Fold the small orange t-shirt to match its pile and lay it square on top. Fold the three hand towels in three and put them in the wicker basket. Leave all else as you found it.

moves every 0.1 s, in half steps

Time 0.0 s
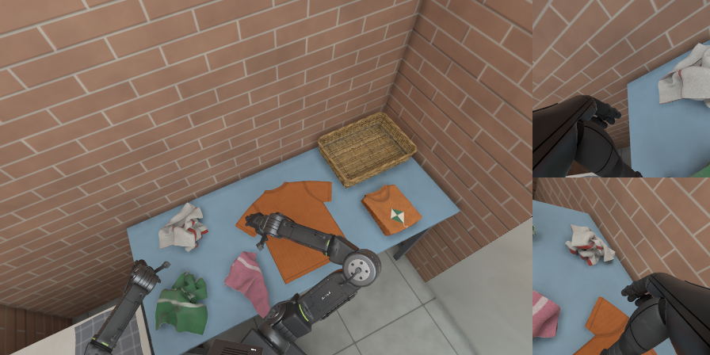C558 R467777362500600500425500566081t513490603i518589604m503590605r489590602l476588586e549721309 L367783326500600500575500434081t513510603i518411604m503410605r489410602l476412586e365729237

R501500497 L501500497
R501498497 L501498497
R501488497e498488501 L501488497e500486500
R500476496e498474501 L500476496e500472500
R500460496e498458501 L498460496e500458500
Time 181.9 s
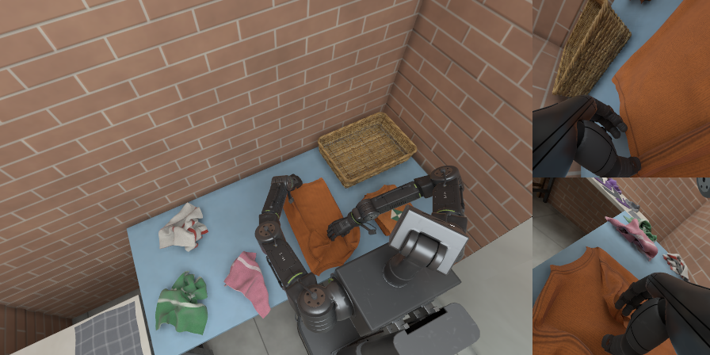C558 R553819370493600498405493470034t513516604i518563605m503563605r489563602l477564592e644747390 L506820431483597516418495444034t513484605i517437605m503438605r489437602l477436591e481754343

R559428545504510485500 L506434446491506482500
R555434551502512490500 L512446437491506485500
R549444557502514495500 L519460427487506486500
R542454571501518497500 L527470412486508489500
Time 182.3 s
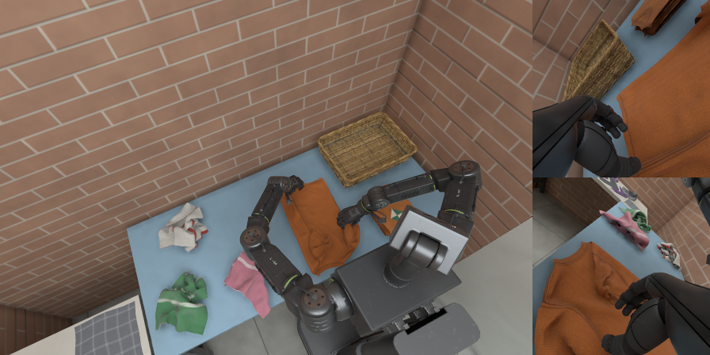C558 R563807379499600500403500476034t513516604i518563605m503563605r489563602l477564592e654737387 L508811421493599512416500446034t513484605i517437605m503438605r489437602l477436591e469750337

R536458582499520498500 L534478398484508490500e444482456
R526464594499524498500 L540482384485510492500
R518468600500524500500 L544486378486510493500
R505476599502526499500 L547490379489510494500
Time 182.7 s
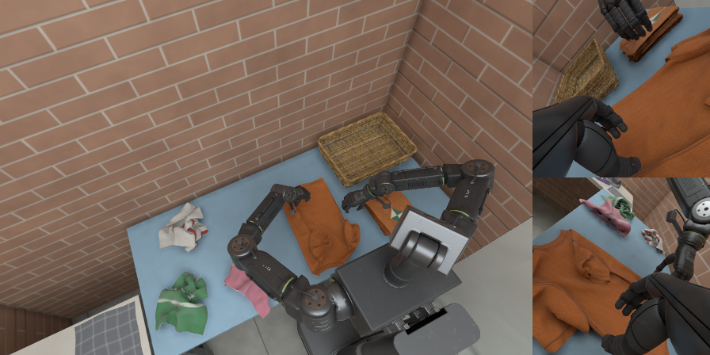C558 R568801394500600499401500489034t513516604i518563605m503563605r489563602l477564592e659732385 L515807403498600504413500451034t513484605i517437605m503438605r489437602l477436591e459747329

R492482596502526499500 L547494388491510495500
R474494590504524498500 L551500401494512496500
R459502586506524499500 L558502417496512497500
R442512584511524499500 L572504433497512499500e505502506
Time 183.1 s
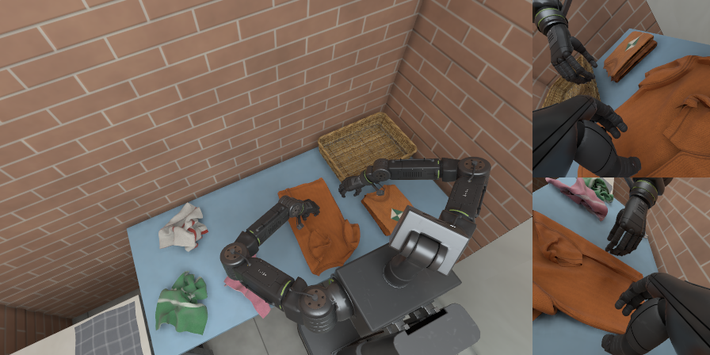C558 R565799410501600500400501504034t513516604i518563605m503563605r489563602l477564592e655732388 L524806386500600501410500456034t513484605i517437605m503438605r489437602l477436591e455747322

R433520582513524500500 L587504446497510499500e520506524
R426526583517524499500 L600504460497510499500e534510539
R426530579517522499500 L607506470499510498500e544516548
R434532571517518499500 L603506480500510500500
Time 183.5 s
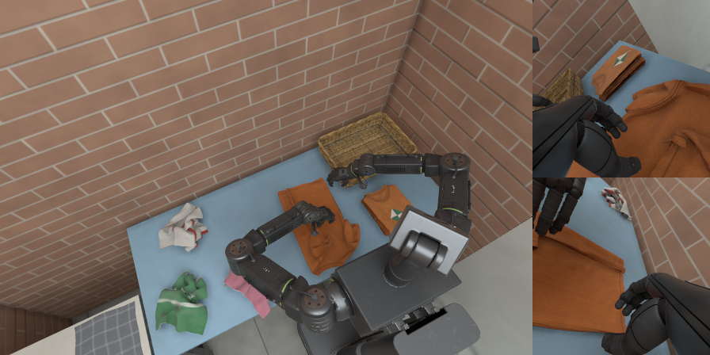C558 R554802425502600507402501518034t513516604i518563605m503563605r489563602l477564592e642734395 L539806379500600500408500462034t513484605i517437605m503438605r489437602l477436591e459749328

R443532562514514498500e425516524 L597508490500508500500
R453532555513510499500e433514518 L588512499500506500500
R461534549511506499500 L581518504
R468540544509504500500 L579526507502504499500
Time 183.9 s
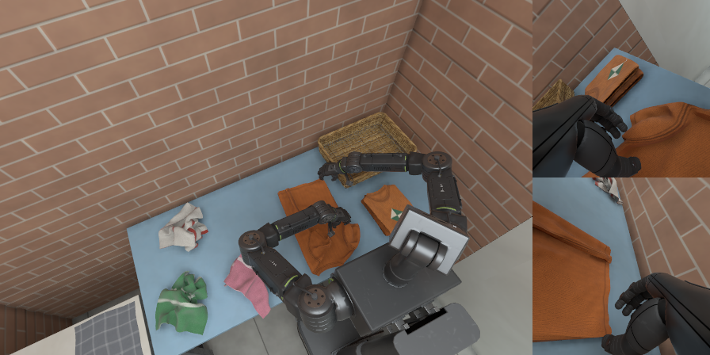C558 R545808436504599514403501524034t513516604i518563605m503563605r489563602l477564592e630737398 L555808378500600500406499465034t513484605i517437605m503438605r489437602l477436591e469753336

R472542540506504499500 L576532511502504499500
R478544533 L571536515
R481540525504502500500 L565536516502504499500
R485536516 L552532516
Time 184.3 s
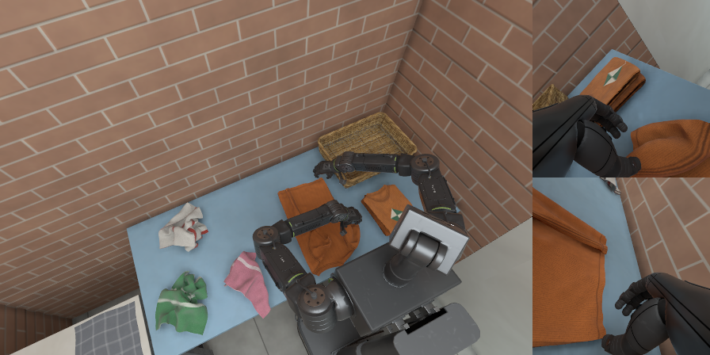C558 R542814443505599515403501526034t513516604i518563605m503563605r489563602l477564592e622742399 L568814381500600500405500467034t513484605i517437605m503438605r489437602l477436591e480757341

R491526509 L538526511
R495516504 L523516507
hold
hold
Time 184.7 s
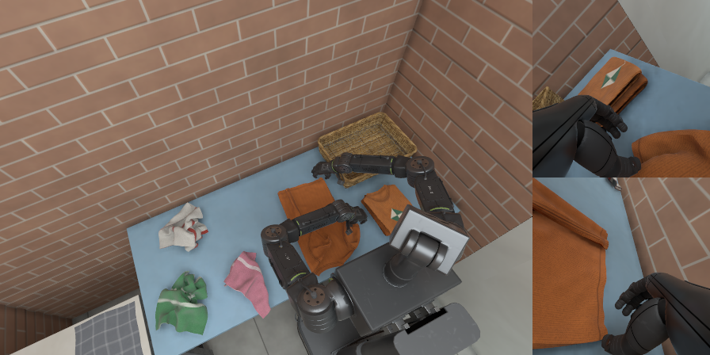C558 R541818445504599517403500526034t513516604i518563605m503563605r489563602l477564592e620744399 L573817383500600500405500468034t513484605i517437605m503438605r489437602l477436591e486759343

hold
R498502496502502499500
R500504496502504499500 L501504497
R501508493503508501500 L504508498
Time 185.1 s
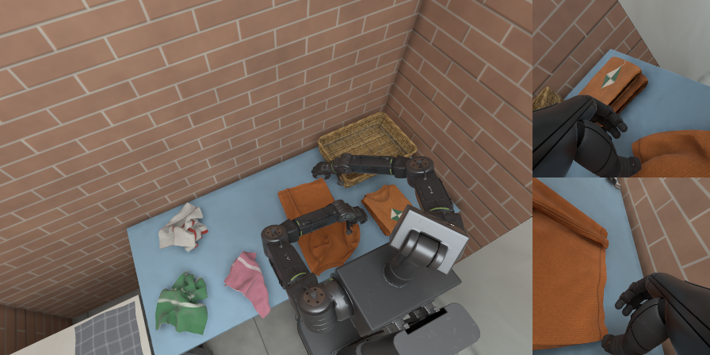C558 R540818444505598517404500527034t513516604i518563605m503563605r489563602l477564592e620744399 L573817383500600500405500468034t513484605i517437605m503438605r489437602l477436591e486760343

R505510491503510501500 L506510499498500501500
R505512491504510500500 L509512500
R503512492504508500500 L509512500
R503512492505508502500e502504499 L506514499
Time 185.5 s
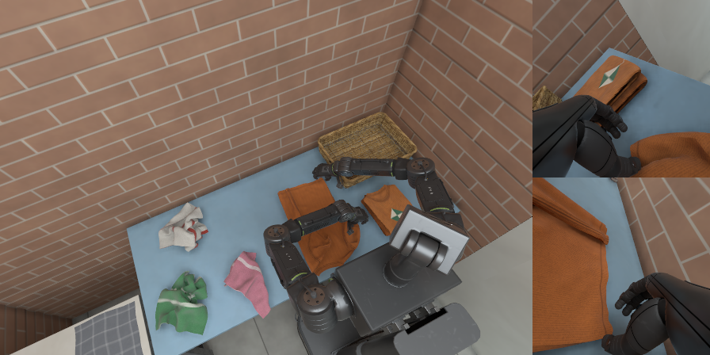C558 R541820444506598519406499533034t513516604i518563605m503563605r489563602l477564592e621745398 L575819383500600499405499468034t513484605i517437605m503438605r489437602l477436591e488760343

R503512492504508503500e504504498 L506514499
R503512492504508503500e502504499 L504514498501498502500
R502514495 L504514498
R503514496502504504500 L501514497499500503500
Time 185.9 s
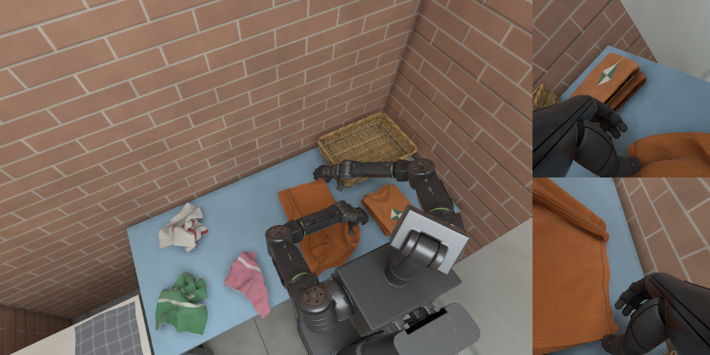C558 R542822443505598520407497537034t513516604i518563605m503563605r489563602l477564592e622746398 L575822383499600500405499467034t513484605i517437605m503438605r489437602l477436591e490761343

R501514497 L501516497
R503514496502502504500 L499516498
R500514496 L499516498
R500514496 L499516498
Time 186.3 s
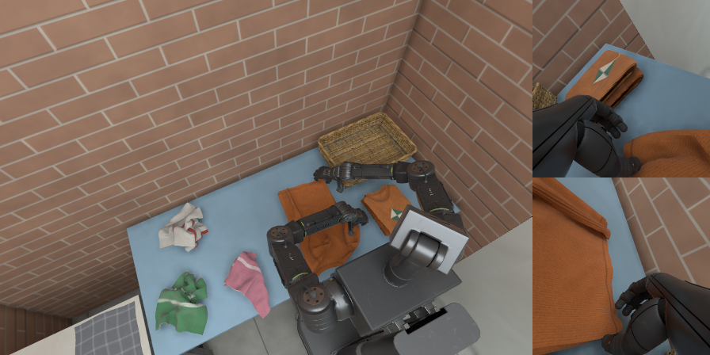C558 R542824443503598521407495538034t513516604i518563605m503563605r489563602l477564592e622748397 L575824383498600499405498468034t513484605i517437605m503438605r489437602l477436591e491762343

R501512497503502501500 L499516498501500502500
R501514497 L499516498
R501514497501502502500 L499514498
R501514497501500502500 L499514498
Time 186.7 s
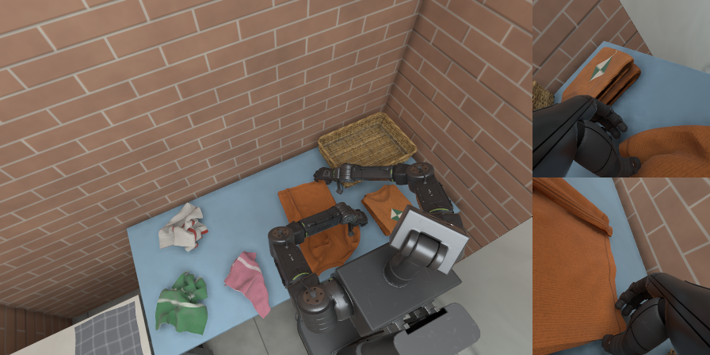C558 R542827443503598522408494538034t513516604i518563605m503563605r489563602l477564592e622750396 L575827383497600499405497468034t513484605i517437605m503438605r489437602l477436591e492763343

R499508498501500502500 L501512497
hold
R498502496
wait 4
R499504498 L498502496
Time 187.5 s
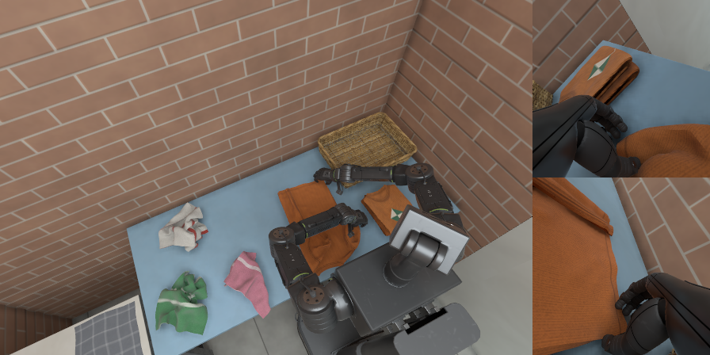C558 R542828443502598522408493538034t513516604i518563605m503563605r489563602l477564592e622751396 L576828383497600499405497468034t513484605i517437605m503438605r489437602l477436591e492764342

L498504496
R499506498 L498506496
R501506497 L499508498
R501506497 L499508498
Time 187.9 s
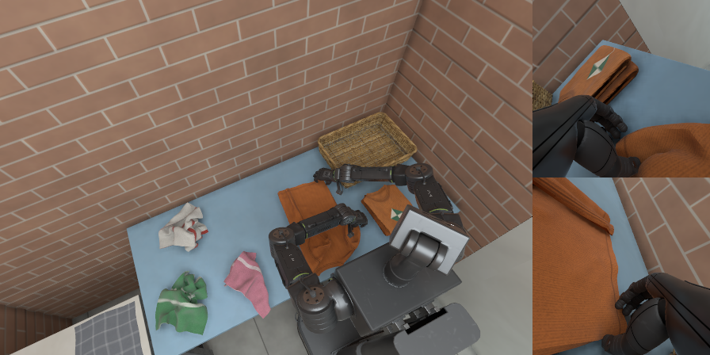C558 R542828443502598522408493538034t513516604i518563605m503563605r489563602l477564592e621751396 L575828383497600499405497468034t513484605i517437605m503438605r489437602l477436591e492764342

R502508499 L499508498
R500506500
hold
hold
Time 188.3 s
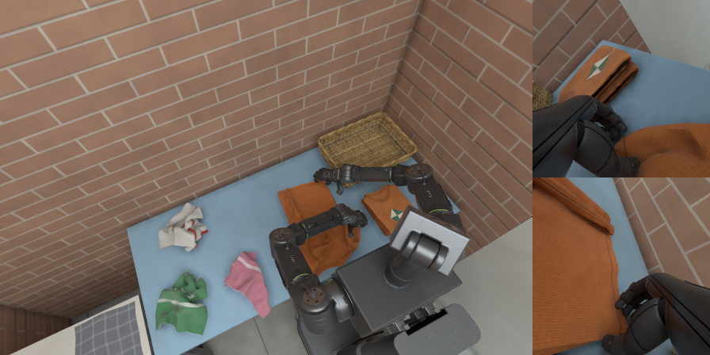C558 R542828443502598522408493538034t512516604i518563605m503563605r489563602l477564592e621751396 L576828383497600499405497468034t513484605i517437605m503438605r489437602l477436591e492764342

Rt500504500i500496500m500496500r500496500l500495500 L497506499t500494500i500504500m500504500r500505500l500505500
R497506499m500495500r500495500 Li500505500m500505500r500506500l500506500
R496506500r500495500l500495500 L495506498m500505500r500506500l500506500
R494506501t500505500i500496500m500495500r500495500l500495500 L494506496t500495500i500505500m500505500r500506500l500505500
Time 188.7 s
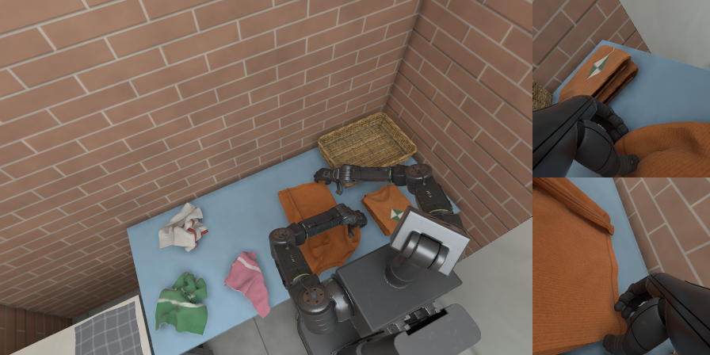C558 R542828443502598522408494538029t512517604i518559605m503558605r489558602l477559592e621751396 L575828383497600499405497468026t512480605i517441605m504443605r489443602l477441591e492764342

R493504503i500496500m500495500r500495500l500495500 L494504496t500495500i500505500m500505500r500506500l500505500
R492504502i500496500m500495500r500495500l500495500 L495504498t500495500i500505500m500505500r500506500l500505500
R492504502t501505500i500496500m500495500r500495500l500495500 L495506498t500495500i500505500m500505500r500506500l500505500
R494504501t501505500i500496500m500495500r500495500l500495500 L495506498t500494500i500505500m500505500r500506500l500505500
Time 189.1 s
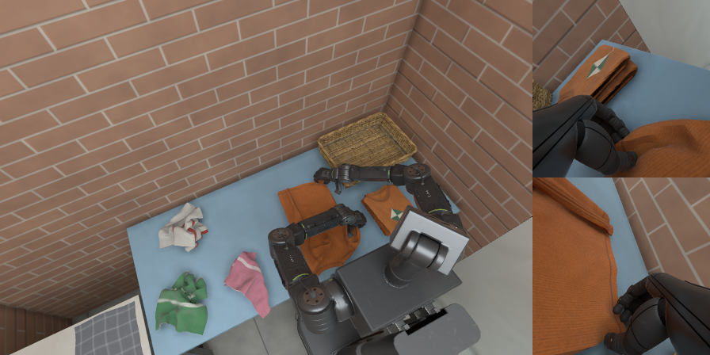C558 R541828444502598522408494538020t511520604i518554605m503552605r489552602l476553592e619751396 L575828383497600499405497468016t512477605i517447605m504449605r489450603l476448591e492764342

R494506501t502506500i500496500m500495500r500495500l500495500 L494506496t500494500i500505500m500505500r500506500l500505500
Rt502506500i500496500m500495500r500495500l501495500 Lt500493499i500505500m500505500r500506499l500505500
Rt501506500i500496500m500495500r500495500l501495500 L497506499t500492499i500505500m500505500r500506499l501505500
Rt501507500i500496500m500495500r500495500l500495500 Lt500492499i500506500m500505500r500506500l501505500
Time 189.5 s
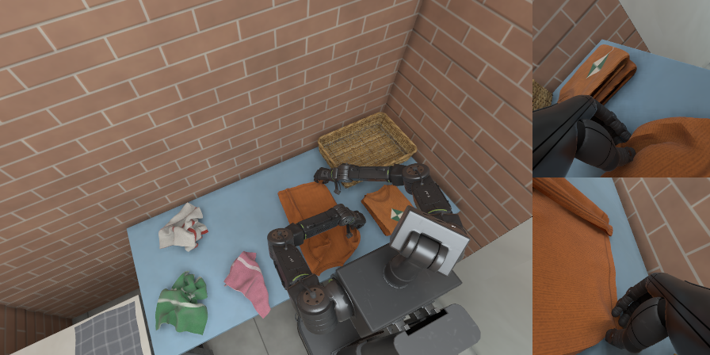C558 R540828444502598522408493538011t511524605i518550605m503546605r489546602l477547592e619751396 L574828383497600499405497468005t512471605i517453606m504454606r489458602l477454592e491764342

R500504500t501507500i500496500m500495500r500495500l500495500 Li500506500m500505500r500505500l500505500
R500506500t501508500i500495500m500494500r500494500l500495500 Lt500494500i500506499m500506500l500505500
Rt501508500i500495500m500494500r500494500l500495500 Lt500499499i500507498m500506499l500504500
Rt501508500i500495500 L499506498t501485495i500509497m500505497
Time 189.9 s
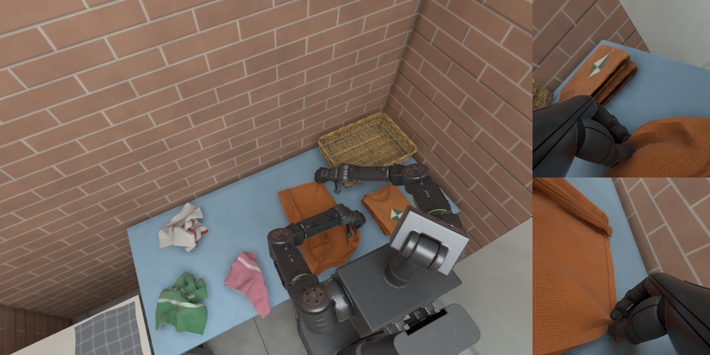C558 R540828444502598522408493538000t512531605i518546606m503539606r489539603l476541592e618751396 L574828383497600499405497468000t512470605i518457606m503458607r489462602l477459592e491764342

Rt501508499i500494499 L499506498t504470486i498517493m501509495
Rt501509499i500493499 Lt506458475i497523487m501512492
Rt501510498m500498499 Lt506458474i496523487
Rt502522490i499490495m501494496 Li496523487m501514492
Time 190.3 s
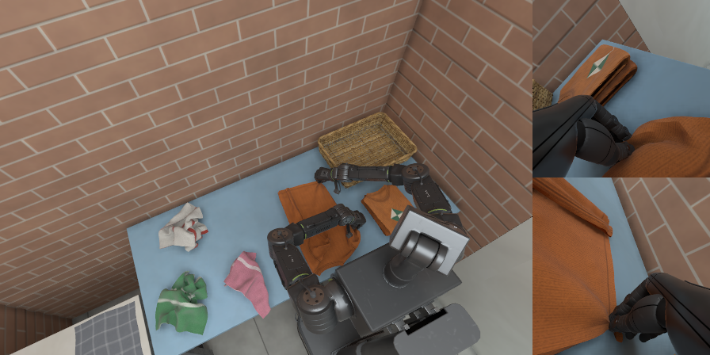C558 R540828444502598522408493538000t512536606i518541605m503539606r489538602l477539592e618751396 L574828383497600499405497468000t513468605i519456606m504457606r489462602l477460592e491764342

Rt505537480i497482491m502490494
Rt507542472i496478487m502488492
Rt508539475i496479488 Lm502512493
hold
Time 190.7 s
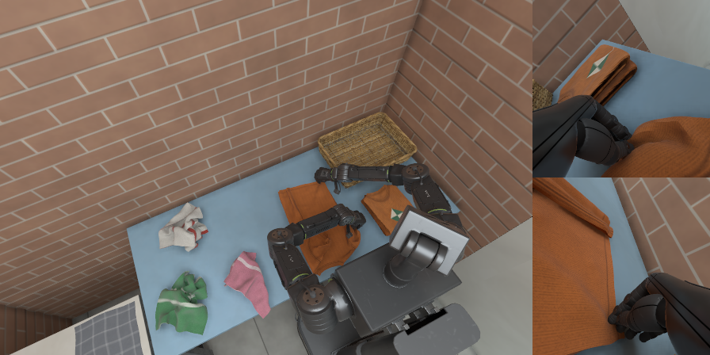C558 R540828444502598522408493538000t512545603i518539605m503539605r489538602l477539592e618751396 L574828383497600499405497468000t513467605i518456606m503460605r489462602l477460592e491764342

Rt507534476
L499504498
R501504497 L498500496
R496498497501496497500 L497490495
R491492495501492493500 L496476491i496526486
R486484493502486490500 L492460488
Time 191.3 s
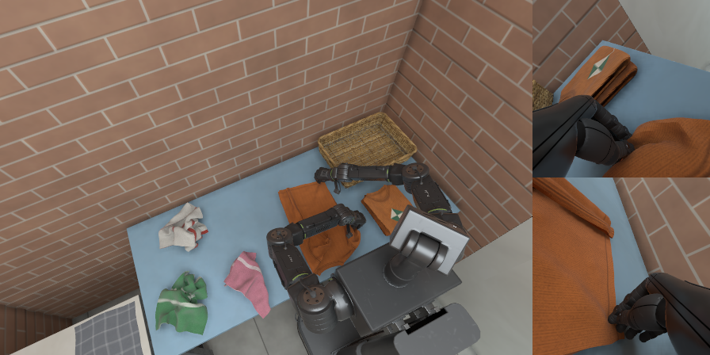C558 R540828444503598522407494537000t512545603i518540605m503538605r489538602l477539592e618750397 L574827382497600499405497468000t513467605i518455606m503460605r489462602l477460592e490764342

R481478491503482488500 L487448482501500497500
R478476491502480486500 L482444480500500496500i496526486
R477478489502480486500 L476446478500500496500
R478480491502480486500 L472450478501500493500
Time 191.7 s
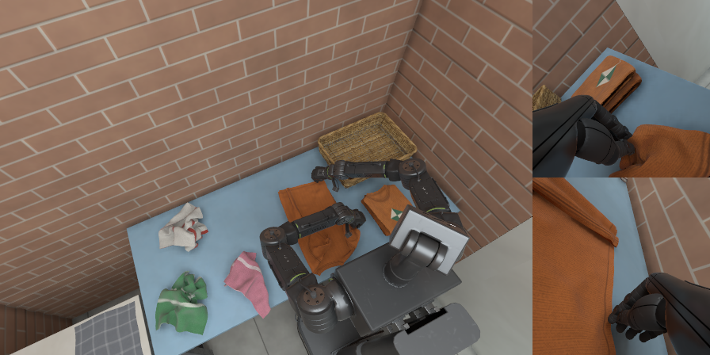C558 R536824443508597524403501526000t512546602i518540605m503538605r489538602l477539592e614746399 L571817380499600500405499468000t514466605i519455606m503460605r489462602l477460592e484760341

R480484490503480488500t501493502i499502500m500503500r500504500l500502500 L467452478503500492500
R481486491505480487500t501491502l500504500 L461454474504500489500
R481486491505480487500i499501500r500504500 L456456472503500488500
R481488489505480487500t501502498i500495499m500499499 L450460468504500485500
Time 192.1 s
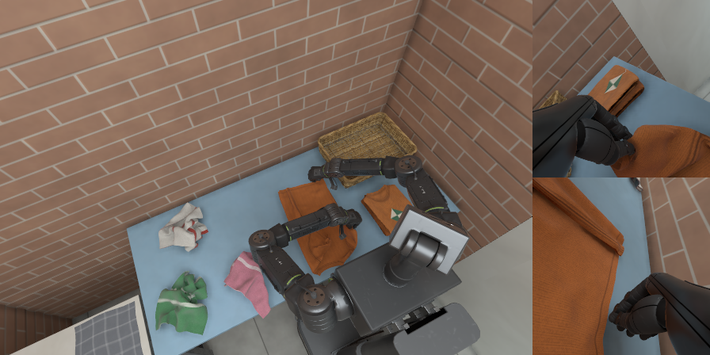C558 R533821442512595527401508515000t512544602i518542605m503541605r489541602l477543592e610743399 L565809376505600502406505468000t513466605i519455606m503460605r489462602l477460592e474758337

R482490491505480487500t501505496i500494498m500498498 L445466468506500484500
R482492491505482487500t500500498i500497499m500499499 L445474468506500484500
R482496491505484487500t499495500i500501500m500501500 L444484471506500484500
R485498492505486487500t499496500i500501500 L447494472504500485500
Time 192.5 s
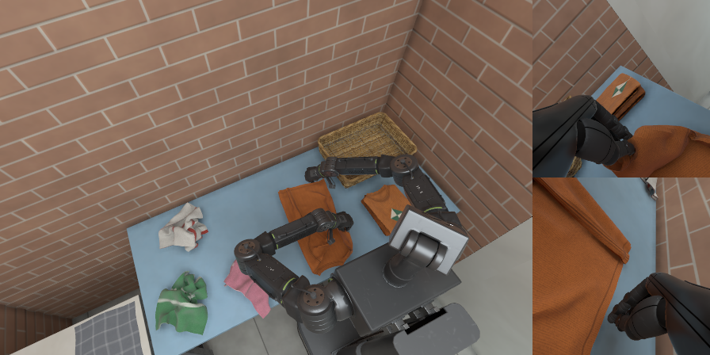C558 R530820441517594531401516504000t512543601i519540605m503540605r489542602l477543592e606741400 L556804371514599505407515468000t513466605i519455606m503460605r489462602l477460592e463756327

R485500492505488487500 L446504475504500485500e449484447
R485502492506488489500i501501501 L448512474502500486500
R485502492505490487500t498497501m500501501 L445518473503500488500
R488504493505490487500 L445522473505500487500
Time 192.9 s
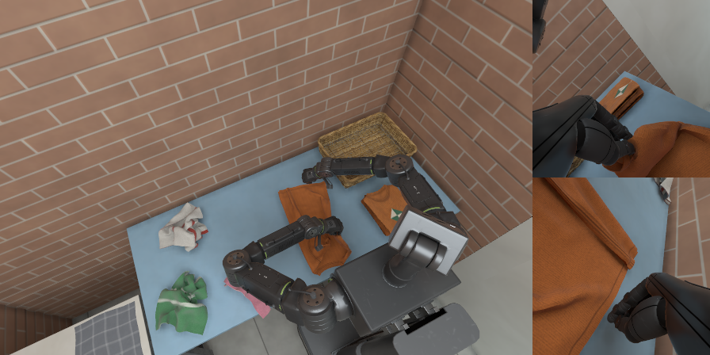C558 R528820441521591535403523498000t512543600i520541605m503540604r489542602l477543592e601741399 L547805367523597507408524468000t513466605i519455606m503460605r489462602l477460592e455754318

R488504493505490487500t498497500i501501500 L446528475505500487500
R488506493505492487500m500501500 L447534476504500489500
R489508494506494489500t497497500 L453536480504500489500
R493508494505496491500i501502501 L462532485503500492500
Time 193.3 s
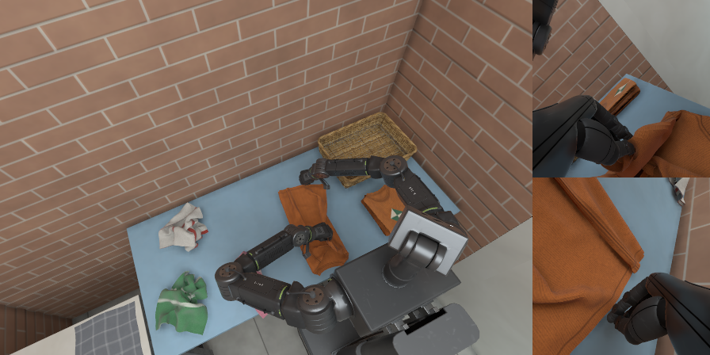C558 R526820440526588539405531494000t512542600i520540605m503540604r489542602l477543592e596741399 L538809363530595510410531469000t513466604i519455606m503460605r489462602l477460592e450755307

R496506495504498494500 L474526486
R498504496500498496500i501502501 L485516492501500497500
hold
Rt497497501
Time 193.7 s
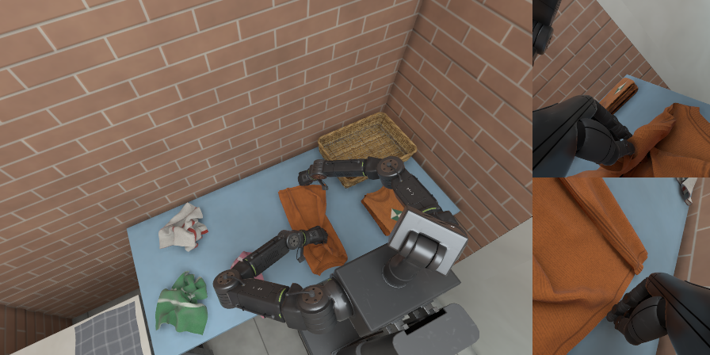C558 R525821439529587540406534492000t512542600i521541605m503540604r489542602l477543592e594742398 L534812362532594511411534469000t513466604i519455606m503460605r489462602l477460592e449756303

hold
Rt497497500
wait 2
R504500498t496497501
R506500499 L504502500
hold
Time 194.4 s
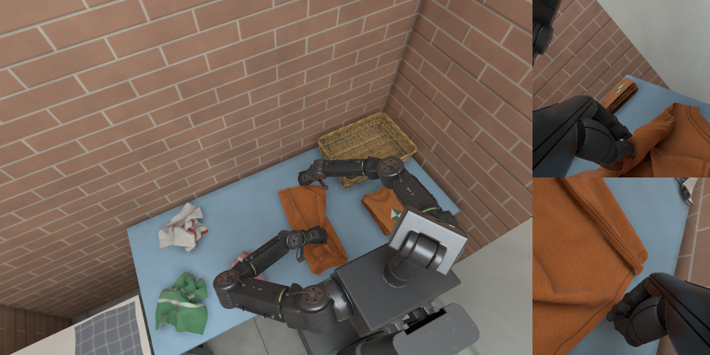C558 R525821440529587540406534492000t512541599i521541605m503540604r489542602l477543592e594741398 L534812362532594511411534469000t513466604i519455606m503460605r489462602l477460592e449756303

L504502500
Ri501501500
hold
hold
R507500497500504504500t496496500i501503501r500501500l500501500
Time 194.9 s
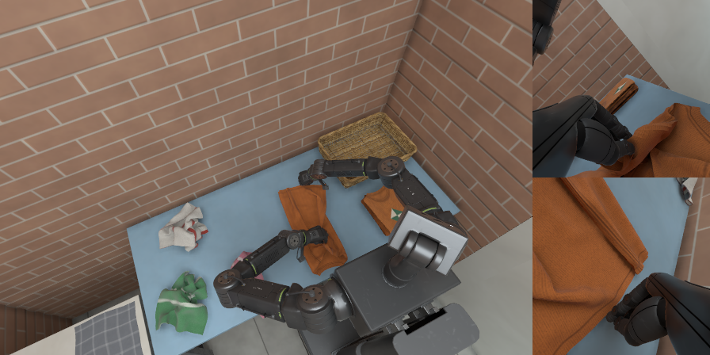C558 R525821440529587540406534492000t512541600i521540605m503540604r489542602l477543592e595741398 L535813362532594511411534469000t513466604i519455606m503460605r489462602l477460592e449756303

R514498496497508508500t496488502i502509503m500508502r500507501l499506501
R524494495493512512500t496477502i502519503m499518502r500515501l498515501e533490509
R531494494488514517500t496472502i501524503m499520502r500517500l500517500e544490510
R533494495485516520500t499480501i499519501m501516500
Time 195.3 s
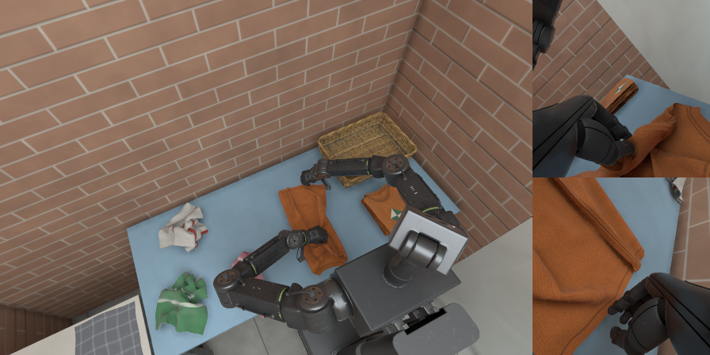C558 R528820439525590535404528497019t509523602i523554608m502554606r489555603l475556593e600740399 L535812362532594511411534469000t513466604i519455606m503460605r489462602l477460592e449756303

R535498495484516523500i499513500m501509499r500508499l501507499
R533498495484516523500t502497501i499505498r500505499l501506499
R533500495484514523500i498503498
R531500496485512520500t502501501m500501500
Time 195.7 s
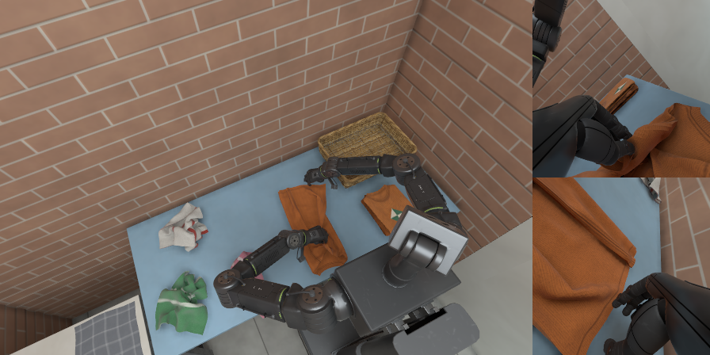C558 R533820438516596525401515504038t510513602i521564608m503563605r489563602l477565592e610741400 L535813362532594511411534469000t513466604i519455606m503460605r489462602l477460592e449756303

R529504495485510520500t502501501i498500498
R526512494484508518500
R522516496484506518500t501501501
R519518498487504515500i499500500
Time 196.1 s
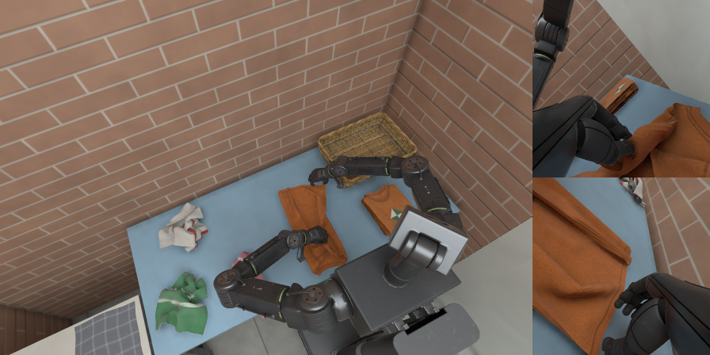C558 R537821437506599515400505508037t511514603i519564606m503563605r489564602l477566591e617744399 L535813362532594511411534469000t513466604i519455606m503460605r489462602l477460592e449756303

R515514499490504511500i499500500
Rt501501501
hold
hold
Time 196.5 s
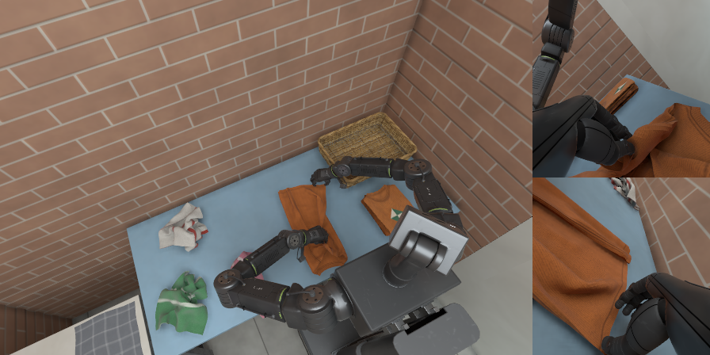C558 R539823437501599511400500510036t512515604i518564606m503563605r489564602l477566591e619747398 L535813362532594511411534469000t513466604i519455606m503460605r489462602l477460592e449756303

hold
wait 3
R498502496
hold
hold
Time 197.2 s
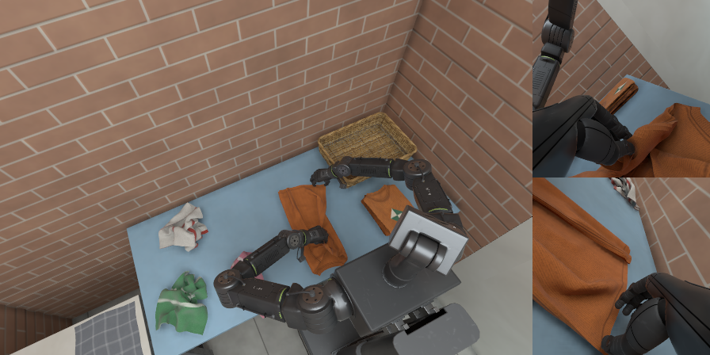C558 R539823437501599511400500510036t512515605i518564606m503563605r489564602l477566591e619747398 L535813362532594511411534469000t513466604i519455606m503460605r489462602l477460592e449756303

hold
R498508496499500503500
R498518496
R496524495497500504500
R496526497497500504500
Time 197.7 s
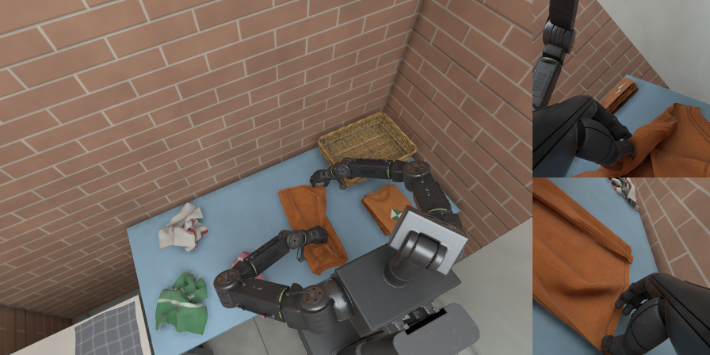C558 R538825437500600510400499510036t512515605i518564606m503563605r489564602l477566591e618749397 L535813362532594511411534469000t513466604i519455606m503460605r489462602l477460592e449756303

R496518497
hold
hold
hold
hold
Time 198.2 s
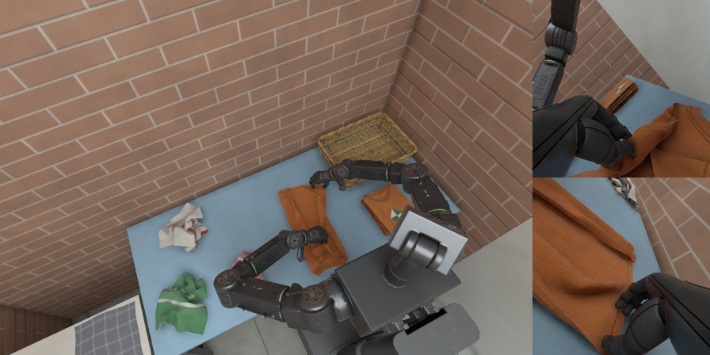C558 R538828437499600509400498510036t512515605i518564606m503563605r489564602l477566591e617751396 L535813362532594511411534469000t513466604i519455606m503460605r489462602l477460592e449756303

R500504500
R500506500
R502508499
R501508497
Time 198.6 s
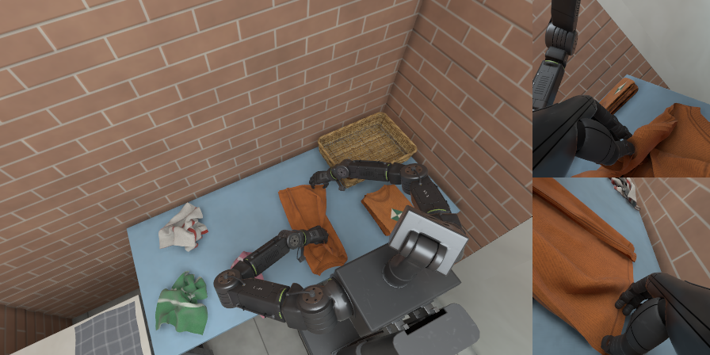C558 R538828437499600509400498510036t513515605i518564606m503563605r489564602l477566591e617752396 L535812362532594511411534469000t513466604i519455606m503460605r489462602l477460592e449756303

R501508497i500500499
hold
hold
Ri499500500
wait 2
Rt500505500i500496500m500495500r500495500l500494500
